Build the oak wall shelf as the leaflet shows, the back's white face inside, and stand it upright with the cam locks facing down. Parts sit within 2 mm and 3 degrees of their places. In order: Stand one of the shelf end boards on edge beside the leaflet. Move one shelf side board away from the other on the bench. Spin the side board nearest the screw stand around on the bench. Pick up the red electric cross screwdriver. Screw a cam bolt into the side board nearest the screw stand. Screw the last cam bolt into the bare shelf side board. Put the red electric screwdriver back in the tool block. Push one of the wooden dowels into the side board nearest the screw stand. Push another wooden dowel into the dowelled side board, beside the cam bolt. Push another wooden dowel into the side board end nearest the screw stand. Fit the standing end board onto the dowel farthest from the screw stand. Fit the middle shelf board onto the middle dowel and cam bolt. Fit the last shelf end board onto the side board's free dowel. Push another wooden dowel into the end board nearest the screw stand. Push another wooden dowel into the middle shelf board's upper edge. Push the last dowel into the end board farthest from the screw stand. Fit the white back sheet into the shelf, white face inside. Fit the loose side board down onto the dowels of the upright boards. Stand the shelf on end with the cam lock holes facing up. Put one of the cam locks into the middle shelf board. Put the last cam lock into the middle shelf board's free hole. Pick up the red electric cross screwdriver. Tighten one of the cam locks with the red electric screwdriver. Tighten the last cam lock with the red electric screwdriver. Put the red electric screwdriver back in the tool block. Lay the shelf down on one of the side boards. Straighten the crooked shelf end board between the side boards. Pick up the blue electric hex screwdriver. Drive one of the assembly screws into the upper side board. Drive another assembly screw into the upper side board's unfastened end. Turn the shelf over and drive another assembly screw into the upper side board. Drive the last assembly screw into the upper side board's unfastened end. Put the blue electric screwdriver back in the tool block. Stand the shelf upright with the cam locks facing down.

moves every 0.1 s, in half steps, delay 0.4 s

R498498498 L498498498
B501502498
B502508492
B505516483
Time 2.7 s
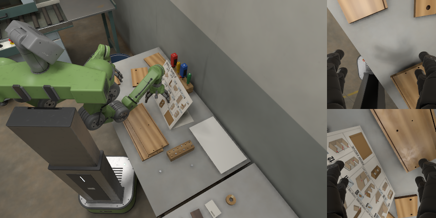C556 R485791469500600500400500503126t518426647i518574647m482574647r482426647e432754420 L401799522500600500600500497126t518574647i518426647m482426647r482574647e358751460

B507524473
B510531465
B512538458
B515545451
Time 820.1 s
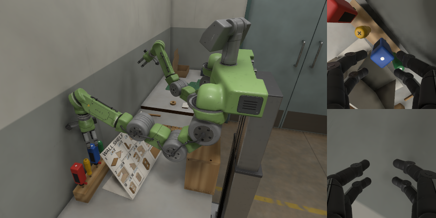C531 R460614618448558563447536423040t519472646i518528647m482528647r482472647e527634537 L408665438500600501448499586050t519533647i518467646m482467646r482532646e479621413

L500528500499498499500
L497556503
L499566501
L501566499
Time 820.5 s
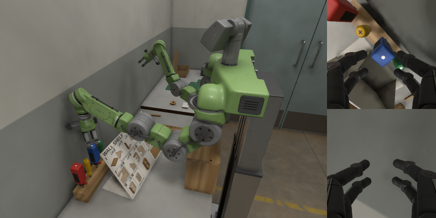C531 R461614618448558563447536423040t519472646i518528647m482528647r482472647e527634537 L409664439500600500448499586050t519533647i518467646m482467646r482532646e479621413

L500564497
L500560497
L503504497500500497500t499500499
hold
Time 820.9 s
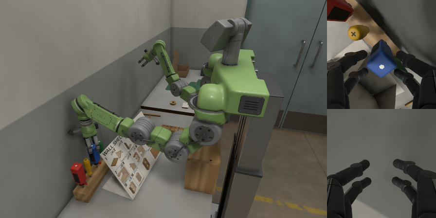C531 R461614618448558563447536423040t519472646i518528647m482528647r482472647e527634537 L408675439500600500447500585050t519533647i518467646m482467646r482532646e479628413

hold
hold
hold
L503500497501486499500
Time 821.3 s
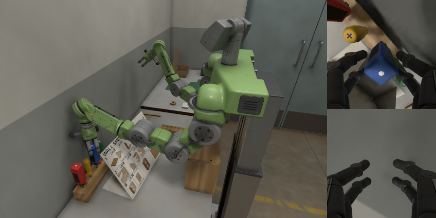C531 R460614618448558563447536423040t519472646i518528647m482528647r482472647e527634537 L408678439499600500447500585050t519533647i518467646m482467646r482532646e480631413

L504502496501474499500
L502512496500480500500
L500526497t501500501
L500536497
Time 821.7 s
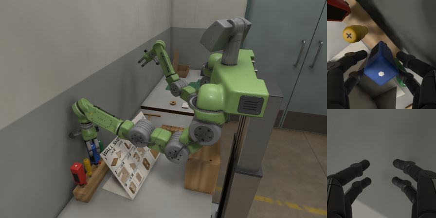C531 R460614618448558563447536423040t519472646i518528647m482528647r482472647e527634537 L408678439500600500446500584050t518533646i518467646m482467646r482532646e480631413

L500538497
L501534499t500501500
L501532499
L503524497
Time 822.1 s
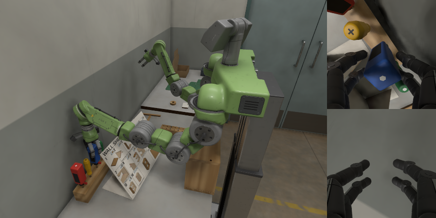C531 R461614618448558563447536423040t519472646i518528647m482528647r482472647e527634537 L409682439500600500437500578049t519533647i518467646m482467646r482532646e480632413

L500516497
L500506497
hold
Lt500494499i500505500m500505500r500495500
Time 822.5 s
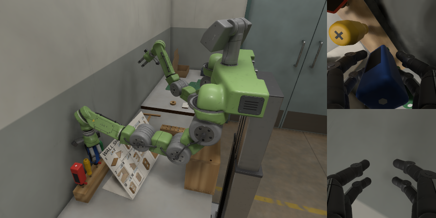C531 R461614618448558563447536423040t519472646i518528647m482528647r482472647e527634537 L409689439500600500437500578049t519533647i518467646m482467646r482532646e481636413

L501500499t500488499i500511500m500511500r500489500
Lt500488500i500512500m500512500r500488500
Lt500490500i500511500m500512500r500489500
Lt500491497i500514496m500513496r500487496
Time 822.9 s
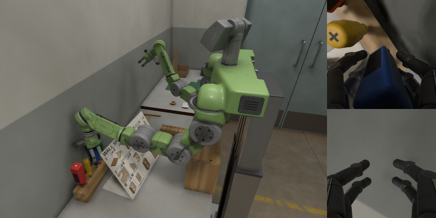C531 R461614618448558563447536423040t519472646i518528647m482528647r482472647e527634537 L408690439500600500437500578049t519533647i518467646m482467646r482532646e481638413

Lt500481491i500529486m500527487r500473487
Lt500474487i500538479m500535480r500464480
Lt499475487r500466481
hold
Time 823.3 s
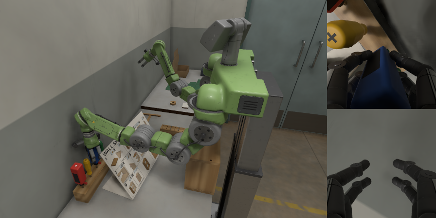C531 R460614618448558563447536423040t519472646i518528647m482528647r482472647e527634537 L408691439500600500437500578027t519521647i518477647m482480647r482520647e481637413

hold
hold
hold
hold
hold
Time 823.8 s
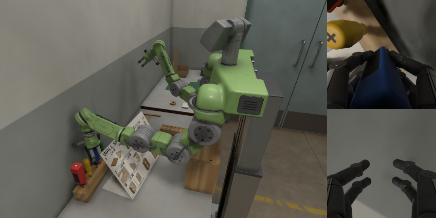C531 R460614618448558563447536423040t519472646i518528647m482528647r482472647e527634537 L408691439500600500437500578021t519518645i518480645m482483645r482517645e481638413

L503494497
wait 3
L503472497
L503446497
L501432499t499474487i500538478m500535480r500465480
L503432497t499471484i500543473m500539476r500461476
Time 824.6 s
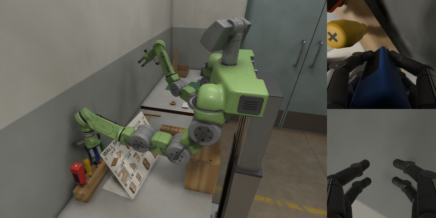C531 R460614618448558563447536423040t519472646i518528647m482528647r482472647e527634537 L408690439500600500437500578021t519518645i518480645m482483645r482517645e481637413

L503432497t499468481i500546468m500543471r500457471
L504432499500502500500t499467479i500548465m500545468r500456468
L509428497501510504500i500548466
L511424497501516510500t498467480r500456469
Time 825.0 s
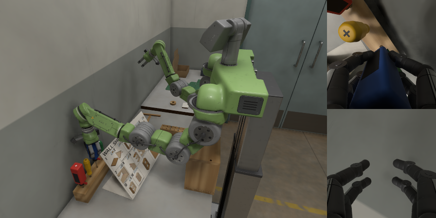C531 R460614618448558563447536423040t519472646i518528647m482528647r482472647e527634537 L408682439500600500437500577021t519518645i518480645m482483645r482517645e480633413

L514434498501516510500
L514442500501516510500
L516444502501516510500
L517436503500518511500
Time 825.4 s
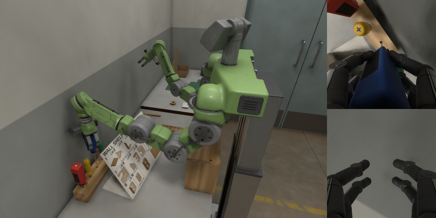C531 R460614618448558563447536423040t519472646i518528647m482528647r482472647e527634537 L409667439498600500439499579020t520517644i518480645m482483645r482517644e480624413

L524422508500524514500
L532408514501528518500
L540408525501530518500
L546420531501528516500
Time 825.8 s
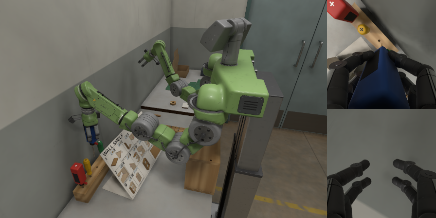C531 R461614618448558563447536423040t519472646i518528647m482528647r482472647e527634537 L411655440490600502450494586021t520517644i518480645m482483645r482517644e484621413

L540444531500520511500
L535468531500514506500
L536486538500510503500
L543494545500508503500
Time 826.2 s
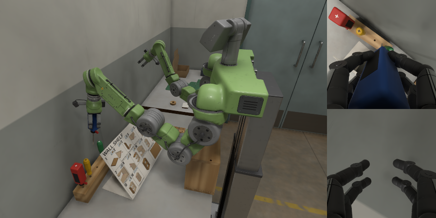C531 R460614618448558563447536423040t519472646i518528647m482528647r482472647e527634537 L417637444478597505469488594021t520517644i518480645m482483645r482517644e491616413

L548502551500508503500
L546506548500506503500i501548465m501545468r501456469
Re499500499 L530504529e504518518
Le497508508
